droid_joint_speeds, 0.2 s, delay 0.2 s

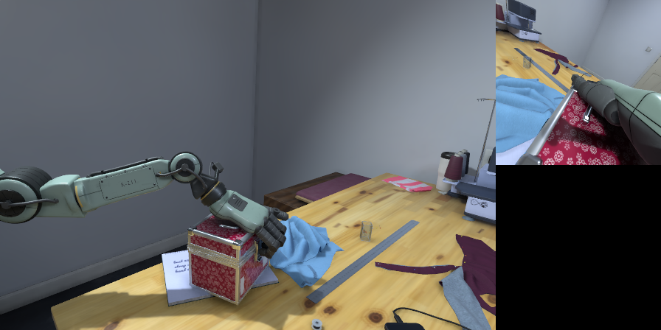R joints 75 63 42 -16 -61 44, 279 -862 86, 21 -21 -95, -39 -91 12, 0, tips 81 114 93, 30 84 118, 6 85 124, -17 88 122. Torso joints 432. Camera -378 -867 484, 96 5 -28, 6 -100 3

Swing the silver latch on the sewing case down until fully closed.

[0.00, 0.09, 0.09, 0.02, -0.18, -0.05, 1.00, 0.000, 0.000, 0.000, 0.005, 0.032, 0.017, 0.000, 0.032, 0.016, 0.000, 0.021, 0.010, 0.001]
